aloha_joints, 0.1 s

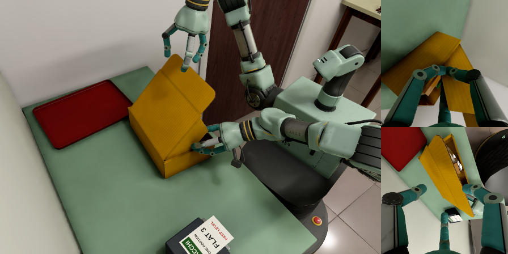R joints 3 145 31 84 -85 128 44, 341 -345 311, 24 -4 -97, -33 93 -13, 80, tips 0 -48 146, 42 24 147, -41 24 146. L joints 135 0 -105 122 -149 59 143, 410 -207 100, 62 -64 -46, 75 29 60, 2, tips 0 9 144, 6 1 143, -10 -5 147. Torso joints 48. Base. Camera 832 153 768, -51 -46 -73, -71 70 4
[2.362, -0.005, -1.839, 2.137, -2.603, 1.037, 2.495, 0.01, 0.000, 0.009, 0.144, 0.006, 0.001, 0.143, -0.010, -0.005, 0.147, 0.046, 2.533, 0.537, 1.460, -1.485, 2.242, 0.767, 0.56, 0.000, -0.048, 0.146, 0.042, 0.024, 0.147, -0.041, 0.024, 0.146, 0.048, 0.000, 0.000, 0.000]

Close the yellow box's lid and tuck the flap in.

[2.360, -0.005, -1.841, 2.134, -2.598, 1.029, 2.491, 0.01, 0.000, -0.002, 0.138, -0.009, 0.006, 0.133, 0.010, 0.006, 0.133, -0.116, 2.509, 0.762, 1.490, -1.563, 2.255, 0.985, 0.56, 0.000, -0.049, 0.147, 0.041, 0.024, 0.147, -0.041, 0.024, 0.146, 0.048, 0.000, 0.000, 0.000]
